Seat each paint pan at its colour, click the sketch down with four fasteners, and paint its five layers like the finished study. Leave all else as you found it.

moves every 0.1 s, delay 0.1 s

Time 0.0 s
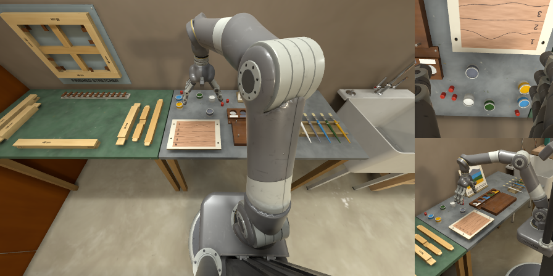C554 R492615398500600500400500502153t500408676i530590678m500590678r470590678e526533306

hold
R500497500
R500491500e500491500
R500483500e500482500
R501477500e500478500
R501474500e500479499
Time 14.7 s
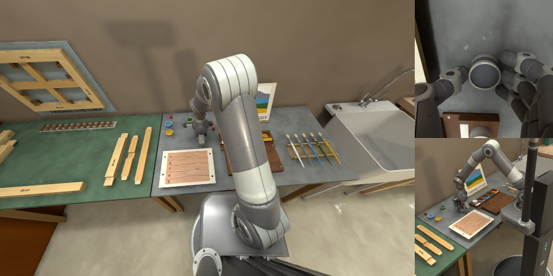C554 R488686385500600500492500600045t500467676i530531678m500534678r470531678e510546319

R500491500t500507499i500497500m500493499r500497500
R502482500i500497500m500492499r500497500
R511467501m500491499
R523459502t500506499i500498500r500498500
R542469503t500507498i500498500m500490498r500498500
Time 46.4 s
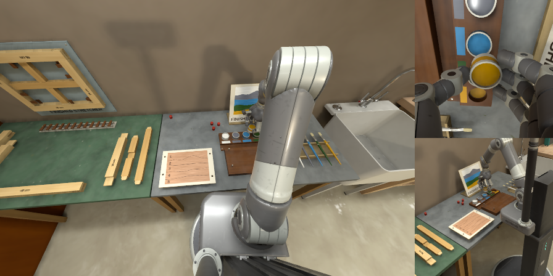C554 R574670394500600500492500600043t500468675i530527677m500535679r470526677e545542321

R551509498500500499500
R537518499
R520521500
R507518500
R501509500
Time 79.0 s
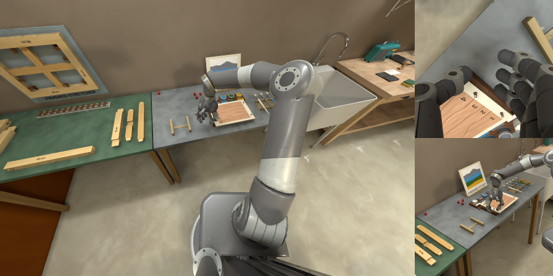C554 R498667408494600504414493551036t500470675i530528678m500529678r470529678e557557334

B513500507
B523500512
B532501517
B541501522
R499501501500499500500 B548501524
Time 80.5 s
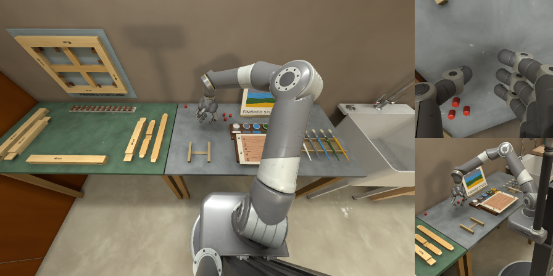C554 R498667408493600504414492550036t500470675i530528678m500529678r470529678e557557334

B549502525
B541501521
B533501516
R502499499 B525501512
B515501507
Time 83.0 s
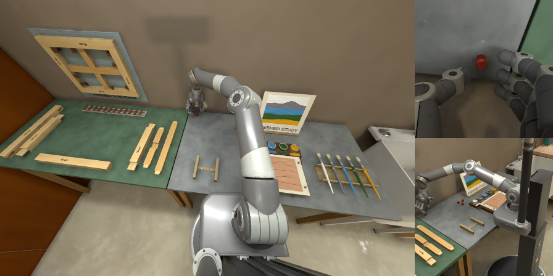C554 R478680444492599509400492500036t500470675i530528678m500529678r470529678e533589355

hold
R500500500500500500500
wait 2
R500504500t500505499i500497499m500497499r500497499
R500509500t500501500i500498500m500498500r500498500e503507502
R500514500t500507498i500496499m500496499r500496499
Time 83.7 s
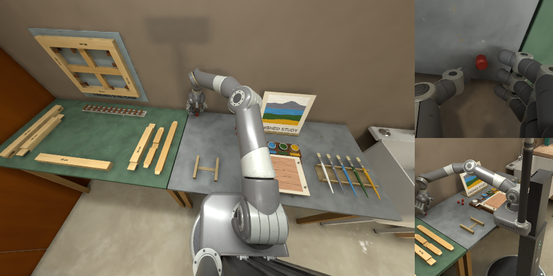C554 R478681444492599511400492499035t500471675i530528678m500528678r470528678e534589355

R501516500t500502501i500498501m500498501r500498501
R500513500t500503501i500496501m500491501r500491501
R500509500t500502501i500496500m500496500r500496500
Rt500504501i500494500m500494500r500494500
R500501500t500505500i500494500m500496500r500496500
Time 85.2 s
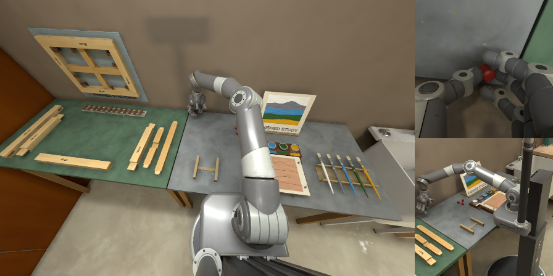C554 R479681443492599511400492499016t500486673i530507674m500525680r470506674e536587355

R531479465499502500500t500499500i500506502m500487496r500506502e540461480
R538490458499502500500t500499500i500505502m500489497r500505502
R541496455i500504502m500491498r500504502
R542500452499501500500t500503499i500502501m500490497r500502501
R542500451499502500500t500506498i500499500r500499500
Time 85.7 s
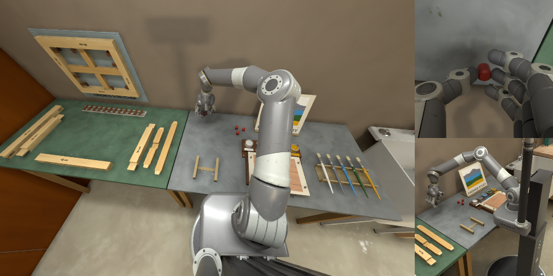C554 R496670424493599512400492502018t500479676i530514677m500520679r470513677e556566342

R543500451499502500500i500499500r500499500e533473464
R542500452
R542501452498501500500
R542500452498502500500t500505499m500492497
R542500452499502500500t500504499i500501500r500501500
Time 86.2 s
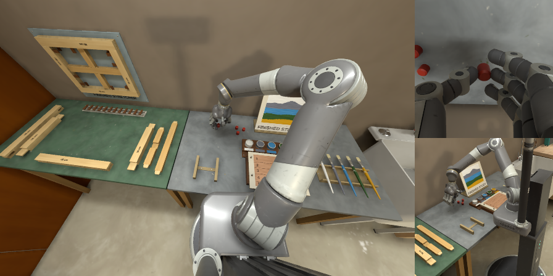C554 R519669398493599512400492505018t500479676i530514677m500520679r470513677e573549321

R542500452
R542500453499501500500t500503499m500493498
R541500454499502500500i500501500m500494498r500501500e500479455
R540501454499502500500e483475456
R541501453t500504499m500493498e470475458
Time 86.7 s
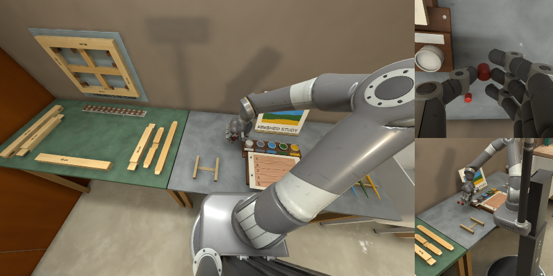C554 R542670372493599512401492509018t500479676i530515677m500520679r470514677e578537295

R539500455499502500500t500505498i500499500m500492497r500499500e467479463
R536500459t500506498e469484471
R527505471499501500500e481492485
R514511485e499500499
R505510495e506502504
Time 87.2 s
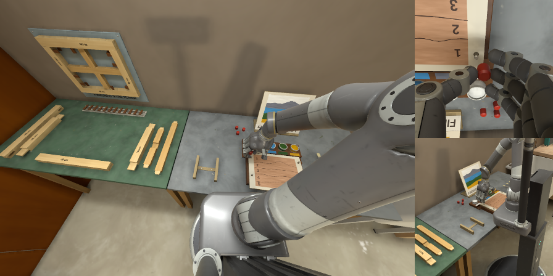C554 R562671350493599512401492511018t500479676i530515677m500520678r470513677e563527277

Re503501503
R500500499t500505499m500493498
Rt500504499i500501500r500501500
hold
hold
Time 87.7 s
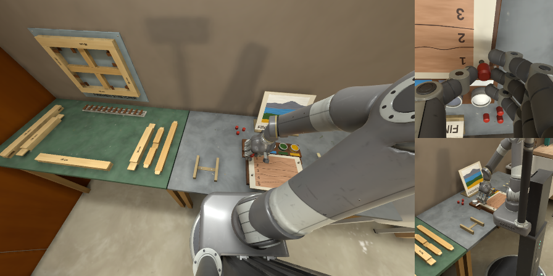C554 R563673348493599511401492511018t500479676i530515677m500520679r470513677e565527278

R500502500500501498500t500503499m500494498
R501505500500500497500
R500507500m500493498
R500508499m500494498
R501508500t500501500m500498500
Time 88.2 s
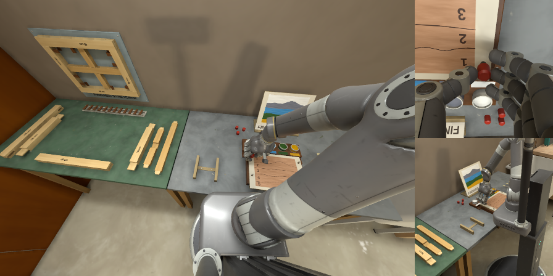C554 R563675348496599511401494511018t500479676i530515677m500520679r470514677e565528280

R500507500t500499500i500501500m500501500r500501500
Rt500498500i500502500m500502500r500502500
R500500500t500496500i500504500m500503500r500504500
R500495501495501502500t500496500i500505500m500504500r500505500
R501491502490501503500t500506499i500498501m500494499r500498501
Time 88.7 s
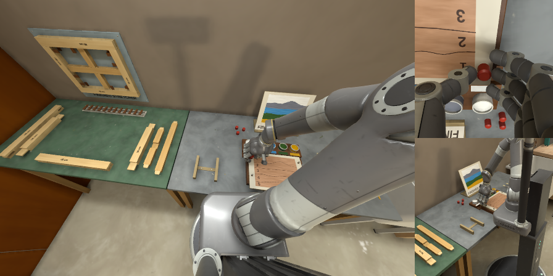C554 R563678348496599511401494511022t500477676i530517677m500522679r470516677e567529282

R506489501492500503500t500506499i500497501r500497501
R509490500i500497501r500497501
R506494499499500500500t500505500i500495500m500494500r500495500
Rt500505500i500495500m500495500r500495500
R500502501i500495500m500495500r500495500
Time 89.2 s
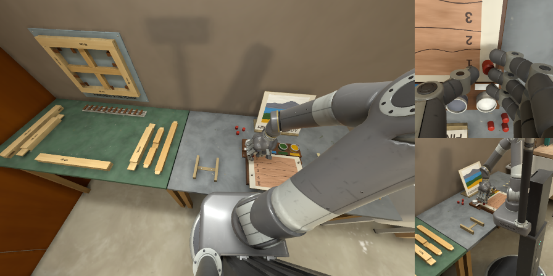C554 R566673348492600501401492513012t500481676i530516678m500516678r470515678e569530282

R500504500t500505500i500495500m500495500r500495500
R500506500t500505500i500495500m500495500r500495500
R500508500t500505500i500495500m500495500
R501510500t500505500r500498500
R502511499t500515493i500492496m500493498r500492496
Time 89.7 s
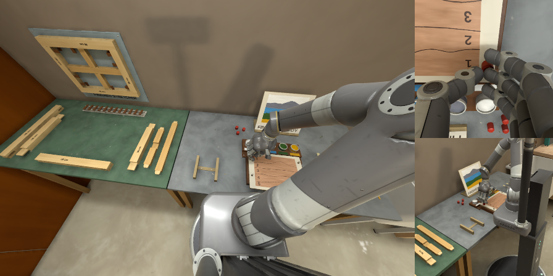C554 R566674348492600501401492513000t500488676i530508678m500509677r470507678e571530284

R503511499t500522488i500488494m500489496r500488494
Rt500515492i500493496m500491498r500492496
Rt500507496i500500501m500494500r500500501
Rt500499500i500506503m500497502r500506503
R502508500t500496501i500507504m500499503r500508504
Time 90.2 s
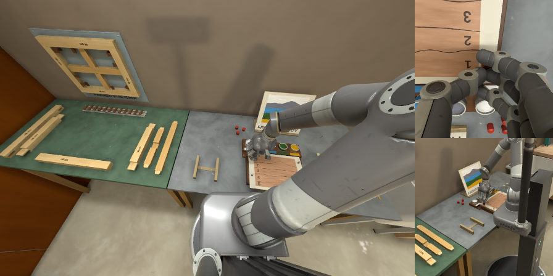C554 R566675348492600501401492512000t500493674i530499674m500511675r470498674e572531284

R502502500t500492501i500511503m500504503r500511503
R502494500500501499500t500484501i500518502m500514504r500519502
R501491503500503499500t500480501i500522501m500519502r500522501
R499491509500507500500t500483501i500518500r500518500
R499495522500515500500r500511500
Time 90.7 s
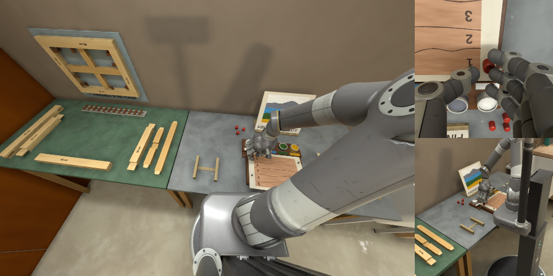C554 R566673348492600501401492515019t500479676i530518678m500521678r470518678e569530282

R499499535500524500500m500503500
R498500542500529500500
R498500544500532500500
R498500546500533500500t500501500m500499500
R498500546500533499500
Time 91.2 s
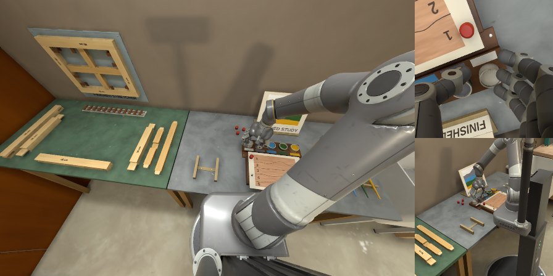C554 R565672367493600504418492557038t500468676i530528678m500529678r470528678e571533294

R498500546501532499500
R497499546501532500500e497513528
R498500545501533500500e496514529
R499501545501533499500
R498504539501530499500
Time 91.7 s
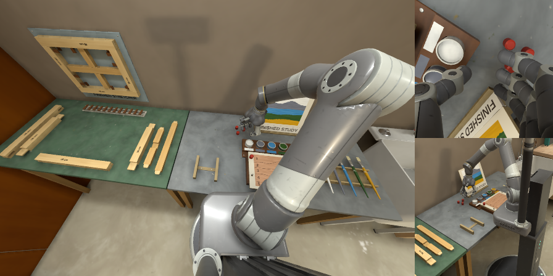C554 R564672392497600506467493594036t500469676i530528678m500528678r470528678e569541311

R497509530501528500500
R499514520501524500500
R500516511501520500500
R500515505501515500500
R500513501501510499500
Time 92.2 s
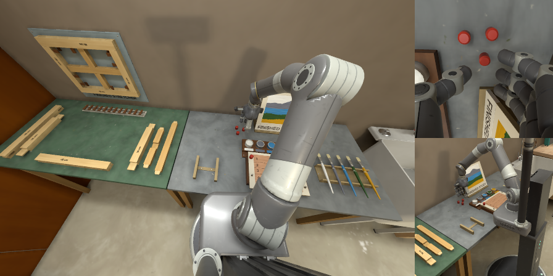C554 R563677407501600507516493598036t500469676i530528678m500528678r470528678e564548324

R500507501501505499500
hold
hold
R500500499500500500500
Rt500502500m500499500r500499500
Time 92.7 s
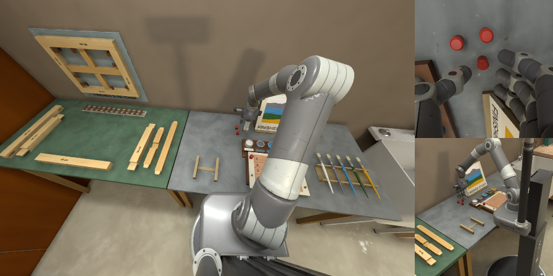C554 R563681408502600508526492596036t500469676i530528678m500528678r470528678e562549326

R500504500t500505498i500498499m500497499r500497499
R500509501t500501500i500499500m500499500r500499500
R500514502t500501500i500498500m500499500r500499500
R500516502t500503500i500497500m500497500r500496500
R500513501t500505500i500490500m500495500r500495500
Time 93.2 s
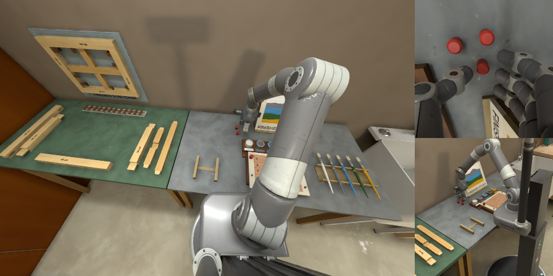C554 R563685408502600507526492596033t500471676i530527678m500527678r470527678e563551328

R500509500i500495500m500495500r500495500
R500504500t500504500i500496500m500495500r500495500
R500501500t500504500i500497500m500495500r500495500
Rt500502500i500501500m500499500r500499500
Rt500511496i500494498m500495498r500495498
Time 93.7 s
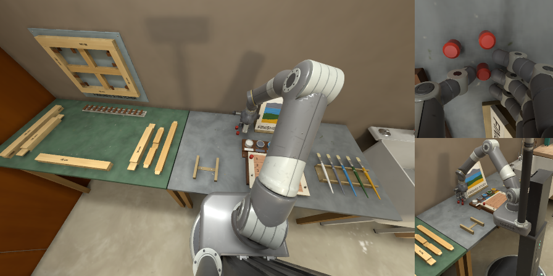C554 R563689408502600507526492596020t500477676i530520678m500520678r470519678e563553330

Rt500525489i500487495m500487495r500488495
Rt500534481i500481492m500480492r500482492
R500499500t500527486i500486495r500487495
R500493500t500520491i500493498m500473490r500493498
R500483499t500511496i500500502m500475492r500500502
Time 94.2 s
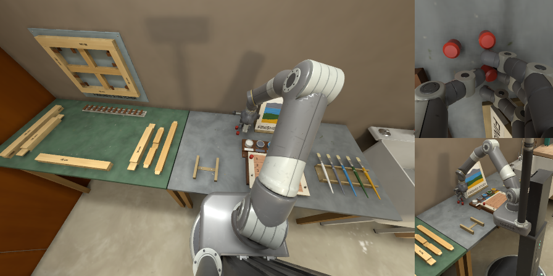C554 R563688408502600507526492596015t500491670i530503671m500529680r470504671e563553330

R503469495500498500500t500506499i500504503m500476493r500504503
R507459488500495501500t500502500i500506503m500479494r500506503
R516463473500493501500t500499501i500507503m500482495r500507503
R525475459499492500500t500498501i500507503m500485496r500507503
R530489451499492500500t500498501i500506502m500488496r500506502e511480461
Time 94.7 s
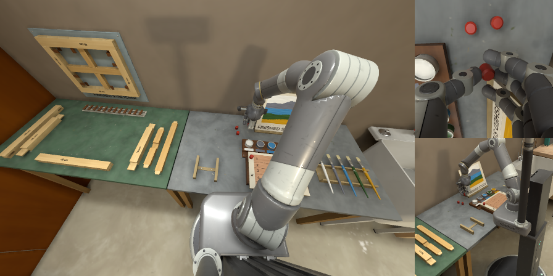C554 R568671400501600508518492598017t500484674i530509675m500524680r470509675e563544318

R531497448499493500500t500499500i500505501r500505501e511483463
R532500447499493500500t500499500i500504501m500493498r500504501
R531500448499494500500
R531501447499494501500t500502499m500494498
R531500448500493501500t500506498i500499500m500493498r500499500
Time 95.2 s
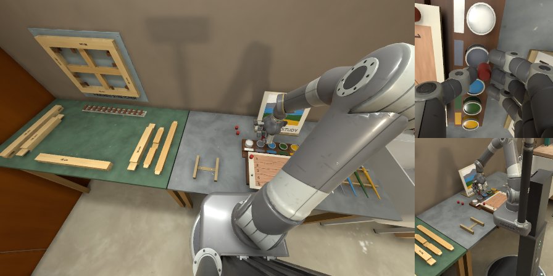C554 R585670372501600508505492600019t500479676i530515677m500520678r470516677e567534298

R532500448500493500500t500508497m500492497
R531500448499494500500i500498499r500498499
R531500448499494500500
R531500448499494500500m500491497
R531500448499493500500i500499500r500499500
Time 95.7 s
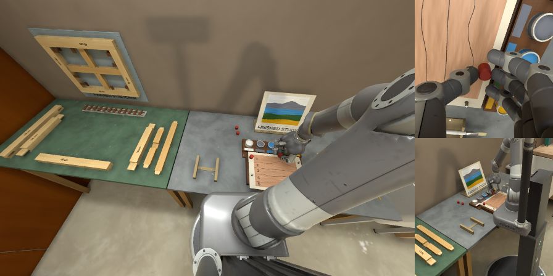C554 R603670343499600509492491599017t500480675i530513676m500521678r470514677e567529281

R531500448499493499500t500508498i500499500m500490497r500499500
R531500448499494500500
R531500449499494500500r500499500
R529501453499494500500t500506498m500491497
R524502460499494499500t500504499i500501501m500492498r500501501
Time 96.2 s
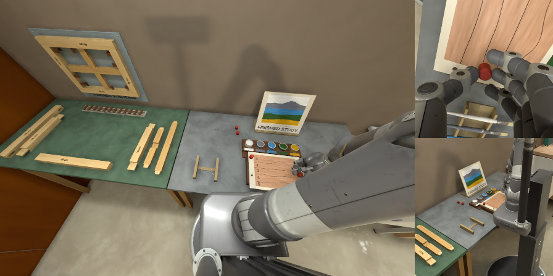C554 R618670317498600508481491598017t500481676i530512676m500521679r470513676e567527271

R515507474499496499500t500502499i500502501m500493498r500502501e510503490
R507511488499497500500t500501500i500502501r500503501
R502508497m500494498
Rt500501499i500502500
hold
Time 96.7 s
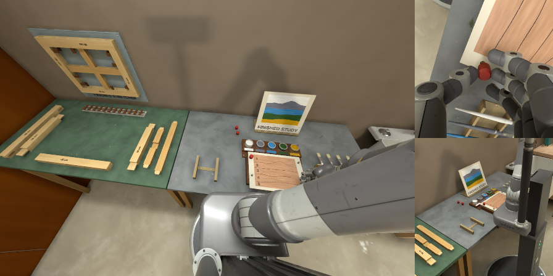C554 R625673304497600507474492596018t500479676i530514677m500521679r470515677e572529267

Rm500496499r500501500
Rt500503499m500495499
R501502500498500499500t500506498i500499500m500493498r500499500
R501505500497500498500t500510497i500497499m500491497r500497499
R501507501498500499500t500511496i500496499m500491497r500496499
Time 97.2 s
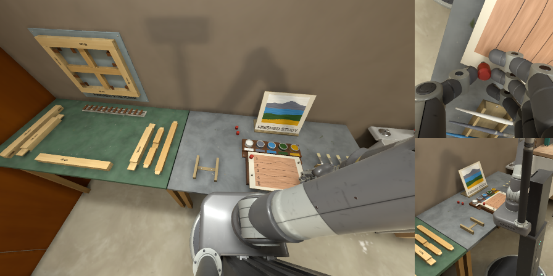C554 R626674304499600505474494596018t500479676i530515677m500520679r470516678e572529267

R500508501499500500500t500507498i500498499m500493498r500498499
R500508499t500501499i500501500m500497499r500501500
R500507499t500497501i500503501m500499500r500503501
R500504500t500496501i500505501m500501500r500505501
Rt500495501i500506501m500502500r500506501
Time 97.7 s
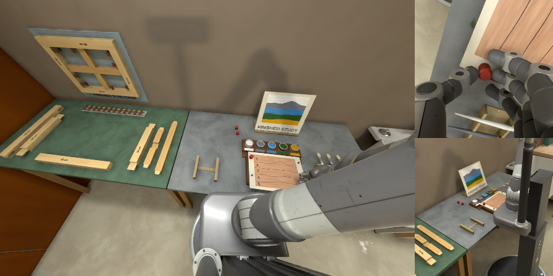C554 R626678304499600504474496596020t500479676i530514677m500522679r470515677e576530269

R500495500502500500500t500495499i500505500m500504499r500505500
R500490499504500501500t500505500i500497501m500493499r500496501
R501489494t500506500i500497501m500493500r500496501
R501491492t500505500m500494500r500496500
R500495494t500505500i500495500m500494500r500494500
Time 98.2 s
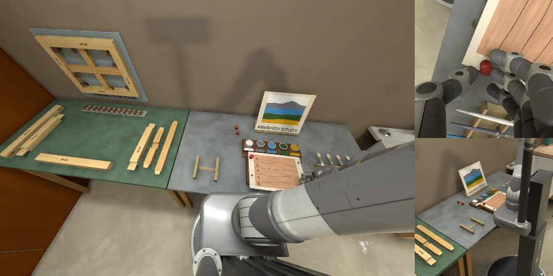C554 R626674303498600508474492596015t500480676i530516678m500518679r470516679e573529267

Rt500506500i500494500m500494500r500494500
R501502500m500494500
R501505500t500505500i500494500m500494500r500494500
R500506500t500505500m500494500
R500509499t500501499i500499499m500499499r500498499
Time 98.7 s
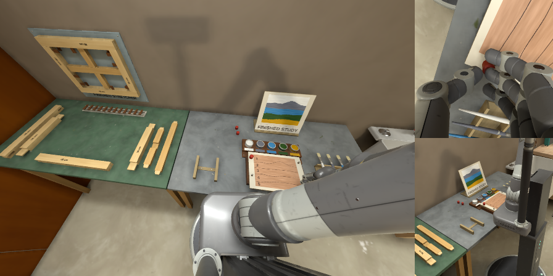C554 R626674302498600508474492596002t500487676i530509678m500511678r470509679e573529266

R500511499t500511495i500494497m500493498r500494497
R501513498t500525487i500487494m500486495r500486494
Rt500536477i500480490m500478492r500480490
R501511497t500530481i500486493m500480494r500485493
Rt500522486i500495498m500483495r500496498
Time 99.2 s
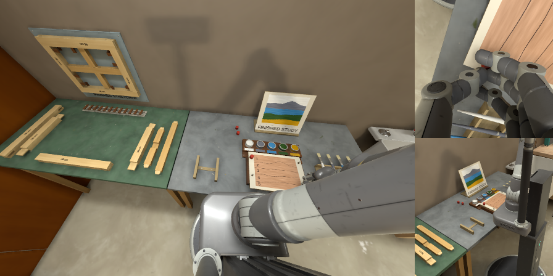C554 R627675303498600508474491596000t500496673i530493671m500512676r470492671e575529266

Rt500515490i500504503m500485497r500504503
R500509499t500511492i500507504m500487498r500507504
R500502498t500501496i500513505m500495501r500513505
R500495499t500484501i500524506m500509503r500525506
R496492504499498500500t500472503i500530505m500519502r500529504
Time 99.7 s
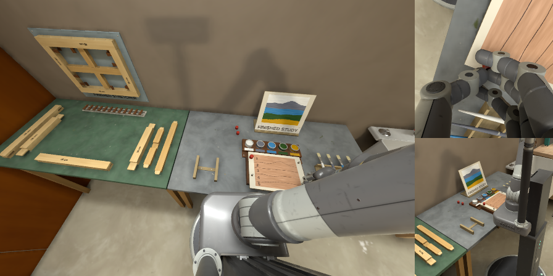C554 R626674302498600508474491596000t500494672i530500674m500513677r470499674e573529266

R491491512500495500500t500473504i500525503r500526503
R481494525500490500500r500516501
R471498538499485500500t500492501m500504500
R464500547499482500500t500498500
R461500551500480500500m500499500
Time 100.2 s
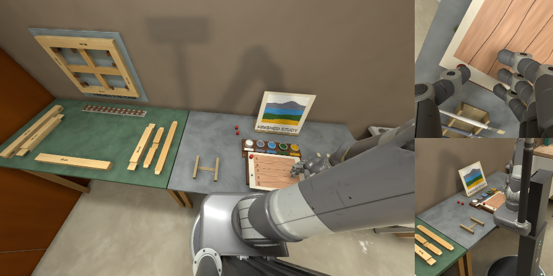C554 R616672315497600507457493590041t500467676i530528678m500531678r470528678e569528269

R461500551501480500500t500501500
R462500550501480500500
R462501551501480501500m500499500
R462500551500480501500t500501500e512507520
R461500551500480500500m500499500e512509523
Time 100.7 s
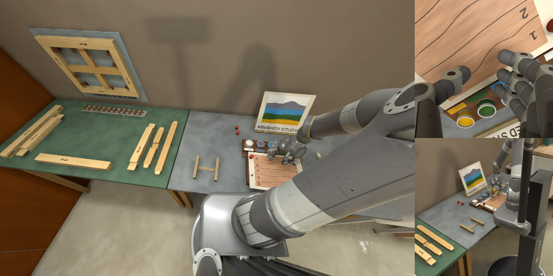C554 R595672343494600505426493567039t500468675i530528678m500530678r470528678e569529279

R461500551501480500500m500499500
R461500551501480501500
R462500551501480501500
R462500551501480500500
R461500551501480500500
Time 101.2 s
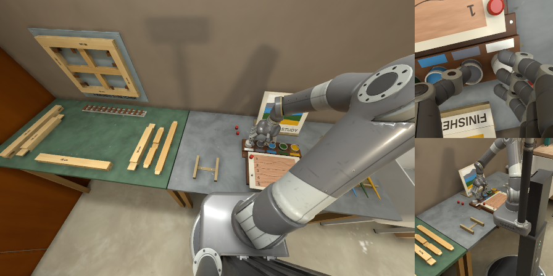C554 R573672371493600502406492534038t500468675i530528678m500529678r470528678e575535294

R461500551501481500500
R463502549501481500500
R469510541501481500500
R477518531501482500500
R488520517501487500500
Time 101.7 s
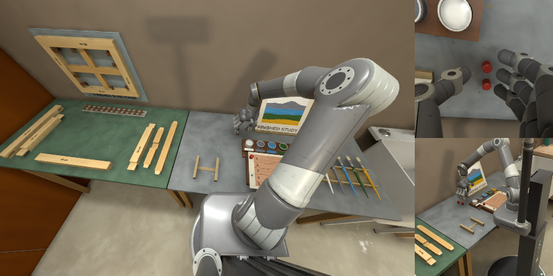C554 R554674396493600499400493498038t500469675i530528678m500529678r470528678e576547316

R496518506501492500500
R499510501501496501500
hold
hold
hold
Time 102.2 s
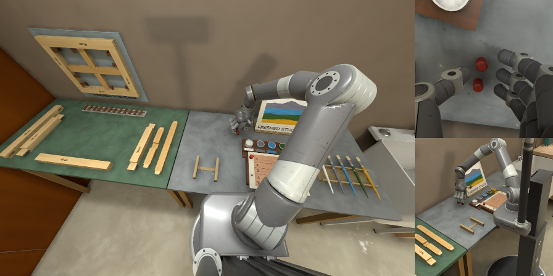C554 R551681400492600499401492487038t500469675i530528678m500529678r470528678e577553323

hold
R500505500t500503501i500498500m500497500r500498500
R500510500t500506499i500496499m500496499r500496499
R500514501t500502500i500498500m500498500r500498500
R501515501t500508498i500495499m500495499r500495499
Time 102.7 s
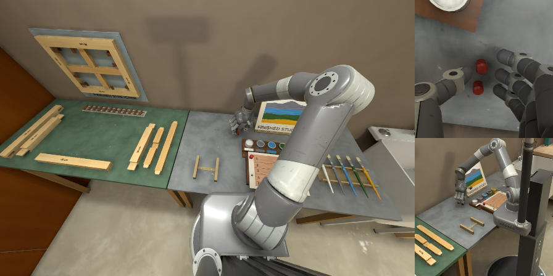C554 R551684400492600499401492487032t500472676i530526678m500526678r470526678e577554324

R501513501t500502500i500497500m500497500r500497500
R500510500t500504500i500495500m500495500r500496500
Rt500503501i500496500m500496500r500496500
Ri500496500m500496500r500496500
R500500500t500503500i500496500m500496500r500496500
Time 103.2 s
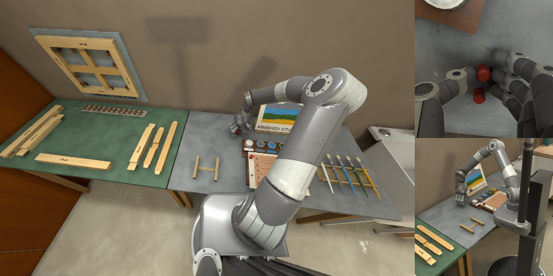C554 R552689400492600499401492487022t500476675i530521678m500521678r470521678e578557326

Rt500506498i500497499m500497499r500497499
Rt500522491i500490496m500489496r500490496
Rt500534482i500483493m500481492r500483493
R500498500m500479492
R500492500t500523488m500473490
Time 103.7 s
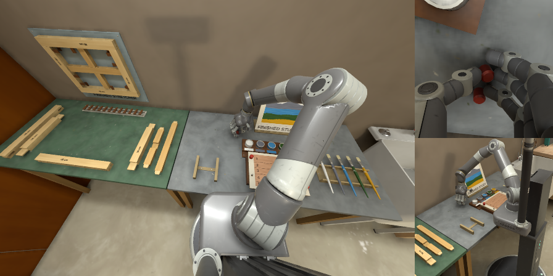C554 R552689400492600499401492487015t500488672i530507673m500526679r470508673e578557326

R501482499t500514494i500498500m500474491r500498500
R505467496500502499500t500506499i500503503m500474492r500503503
R512457490500503499500t500501501i500506504m500477493r500506504
R527464478499504500500t500498502i500507504m500480494r500507504e507477466
R541478468499505501500t500497502i500507503m500483495r500507503
